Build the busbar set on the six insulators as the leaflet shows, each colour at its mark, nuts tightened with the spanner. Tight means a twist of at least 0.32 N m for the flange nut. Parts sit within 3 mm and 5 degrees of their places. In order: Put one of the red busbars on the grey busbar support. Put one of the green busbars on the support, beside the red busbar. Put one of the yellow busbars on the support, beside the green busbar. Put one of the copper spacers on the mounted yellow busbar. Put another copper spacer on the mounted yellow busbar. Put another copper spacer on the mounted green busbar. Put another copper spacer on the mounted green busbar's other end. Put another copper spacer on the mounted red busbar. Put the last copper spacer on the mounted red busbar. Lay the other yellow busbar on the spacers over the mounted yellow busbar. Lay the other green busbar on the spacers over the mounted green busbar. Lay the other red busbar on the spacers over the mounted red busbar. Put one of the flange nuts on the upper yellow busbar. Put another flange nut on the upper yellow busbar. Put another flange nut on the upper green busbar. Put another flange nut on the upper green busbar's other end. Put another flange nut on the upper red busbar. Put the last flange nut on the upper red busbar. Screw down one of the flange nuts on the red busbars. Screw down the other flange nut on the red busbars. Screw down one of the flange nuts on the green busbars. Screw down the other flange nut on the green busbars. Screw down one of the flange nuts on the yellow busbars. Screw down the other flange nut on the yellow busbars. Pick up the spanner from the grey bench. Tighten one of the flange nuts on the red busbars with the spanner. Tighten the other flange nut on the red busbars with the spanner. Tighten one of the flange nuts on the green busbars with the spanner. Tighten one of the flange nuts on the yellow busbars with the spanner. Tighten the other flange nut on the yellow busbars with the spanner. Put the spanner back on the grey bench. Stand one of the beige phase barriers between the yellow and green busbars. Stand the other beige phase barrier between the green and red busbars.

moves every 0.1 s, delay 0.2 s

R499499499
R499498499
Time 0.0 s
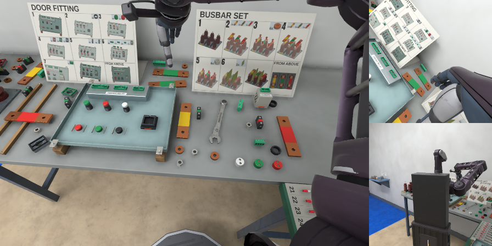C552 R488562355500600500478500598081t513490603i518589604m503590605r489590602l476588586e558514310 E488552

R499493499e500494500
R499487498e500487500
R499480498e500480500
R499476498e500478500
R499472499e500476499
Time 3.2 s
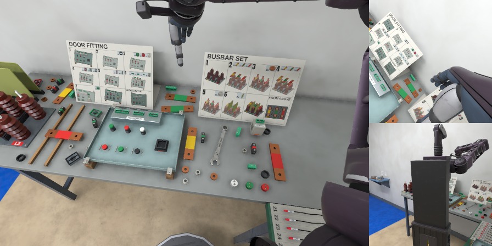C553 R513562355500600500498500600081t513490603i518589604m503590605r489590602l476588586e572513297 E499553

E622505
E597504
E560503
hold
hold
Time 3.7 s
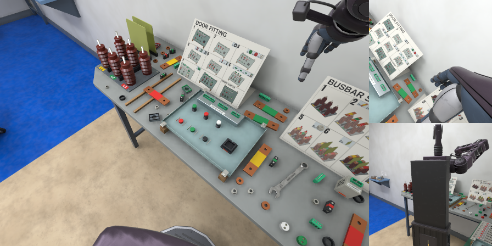C554 R578561328500600500553500585081t513490603i518589604m503590605r489590602l476588586e596513247 E532554

hold
hold
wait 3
R498501499500499500500
R496505498499497502500
R494512496498494504500e509514498
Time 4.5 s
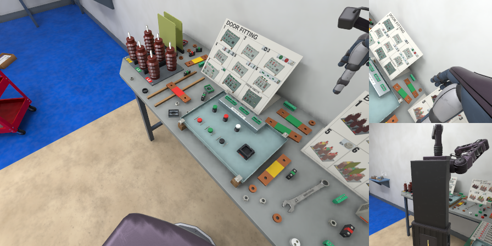C554 R582562325500600500556500583081t513490603i518589604m503590605r489590602l476588586e597513243 E534554

R492518493497491507500e515524496
R491523490497488508500e518531493
R490526487498486510500e520536488
R490528483499484511500e520541485
R492529479500483512500e520546479
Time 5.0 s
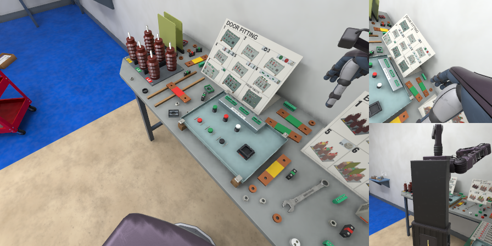C554 R578573320487599495538510592081t513490603i518589604m503590605r489590602l476588586e604525241 E534554

R496529475501483511500e518548473
R499528471503484510500e515549467
R503526467505485508500
R507524464507486506500
R510523461507487503500
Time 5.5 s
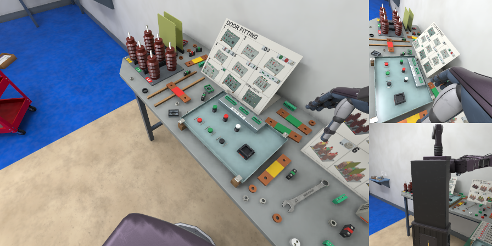C554 R577585308473596493511510599081t513490603i518589604m503590605r489590602l476588586e612547226 E534554

R512521459507488499500e498544450
R514518458507489496500e494542448
R516518456506490493500e491528447
R514514458504490491500e491507451
R510510462503490490500e490500459
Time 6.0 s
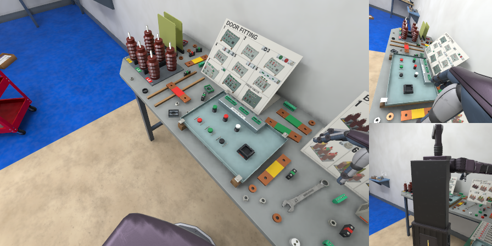C554 R585596286478598500489498599081t513490603i518589604m503590605r489590602l476588586e611562201 E534554

R509508466502491490500e490493464
R507506471501491490500e491490470
R505504476500492490500e492490477
R503502481499493492500e494490483
R502502486499495494500
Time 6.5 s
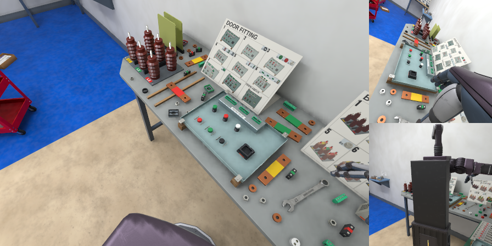C554 R589599272494600501475497597081t513490603i518589604m503590605r489590602l476588586e607559184 E534555

R501500492499496496500
hold
R499500500
hold
hold
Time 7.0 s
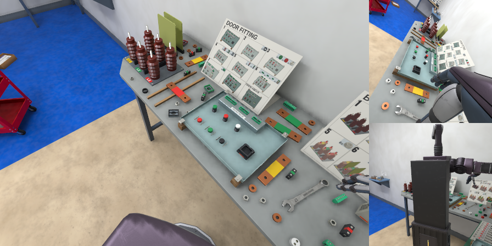C554 R590600268500600500469500595081t513490603i518589604m503590605r489590602l476588586e606556181 E534554

hold
hold
hold
R498499502
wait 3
E497499
E480497
E449493
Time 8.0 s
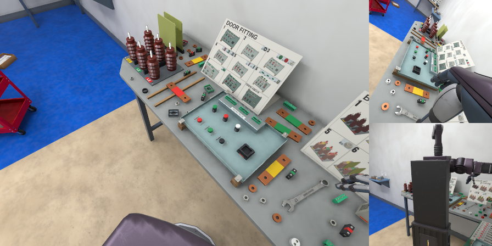C554 R590600268500600500469500595081t513490603i518589604m503590605r489590602l476588586e606557181 E534554

E415489
E387485
E376483
E383484
E407488
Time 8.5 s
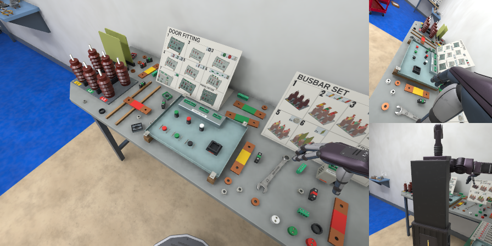C551 R567601301500600500433500574081t513490603i518589604m503590605r489590602l476588586e617558228 E510551

E442493
hold
hold
hold
hold
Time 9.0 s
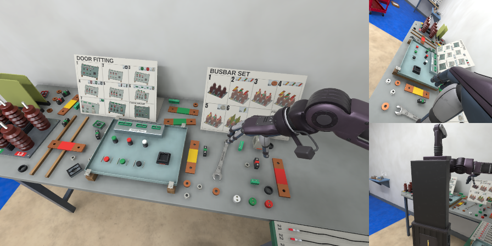C549 R541601318500600500413500549081t513490603i518589604m503590605r489590602l476588586e612558265 E492549

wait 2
B501500499
B509502491
B523506477
B538509461
B549511450
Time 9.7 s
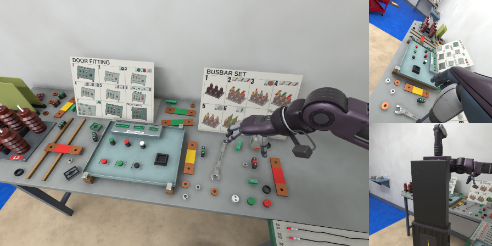C548 R541601319500600500413500549081t513490603i518589604m503590605r489590602l476588586e611559268 E491549

R497501504500500500500 B556513443
B559513440
B556512443
R500500499 B547510452
B534508464
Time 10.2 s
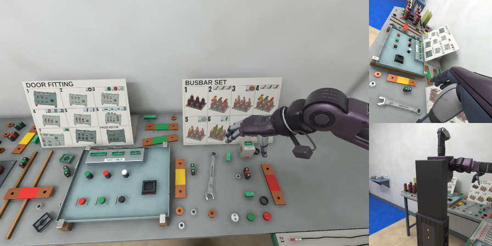C549 R541601318500600500413500549081t513490603i518589604m503590605r489590602l476588586e613558265 E491549

B520505479
hold
hold
hold
hold
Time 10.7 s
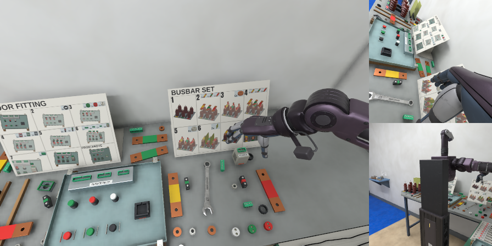C549 R541601318500600500413500549081t513490603i518589604m503590605r489590602l476588586e612558265 E491549

hold
hold
hold
hold
hold
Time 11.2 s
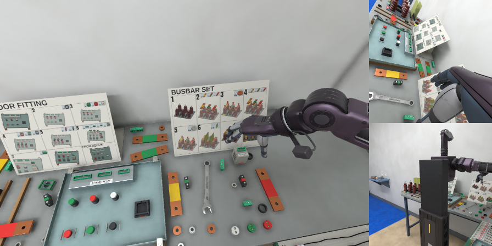C549 R541602318500600500413500549081t513490603i518589604m503590605r489590602l476588586e612558265 E491549

Ri499500500m500496500r500499500
Ri498500500m500476497r500485501l500495502
Ri496500500m501455480r500459492l503472506
Ri496500500m501456466r502448467l506450491
Rm501475463r502465458l505453466
